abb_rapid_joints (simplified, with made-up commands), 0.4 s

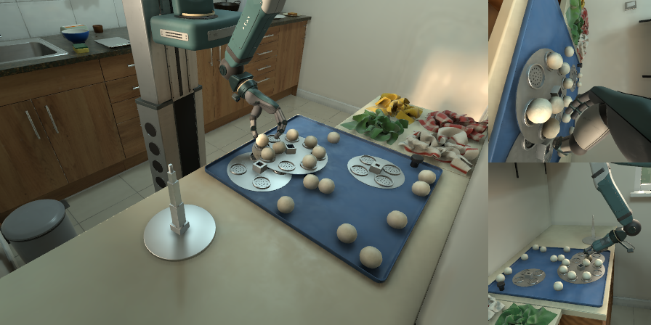R joints 15 68 144 -90 -57, 394 -109 79, 35 -62 -71, 89 46 5, 48, tips 15 15 124, 22 78 125, 4 79 125. Torso joints 827. Base. Camera 701 -770 494, -40 70 -59, 85 52 3
MoveAbsJ [14.9,68.4,144.0,-90.0,-56.9], v10, fine, tool0;
g_MoveTo 48.3;
Set_thumb [15.2,15.0,124.2];
Set_index [21.6,78.0,125.0];
Set_middle [4.1,78.5,125.3];
Set_torso [827.0];
Set_base [0.0,0.0,0.0];

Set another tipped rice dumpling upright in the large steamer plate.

MoveAbsJ [10.6,77.6,144.4,-103.7,-66.0], v150, fine, tool0;
g_MoveTo 48.6;
Set_thumb [15.3,14.4,124.2];
Set_index [21.6,78.1,125.0];
Set_middle [4.1,78.6,125.3];
